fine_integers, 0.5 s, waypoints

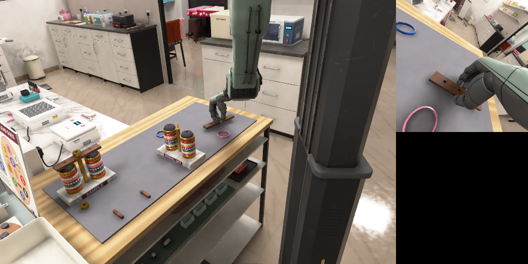R 189 -627 45, 0 0 -100, 63 -78 0, 28, tips 20 29 149, 31 76 150, 8 76 150, -13 50 73. Base. Camera 120 630 723, 12 -85 -51, -99 -10 -7
18901,-62678,4490,29613,10470,34,2809,1968,2907,14889,3054,7623,15041,829,7630,14963,-1338,4957,7287,0,0,0

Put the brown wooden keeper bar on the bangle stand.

20923,-58939,10481,30654,6620,64,1334,2064,3608,14789,3055,7220,14942,829,7231,14864,-1337,4959,7184,-6,0,0
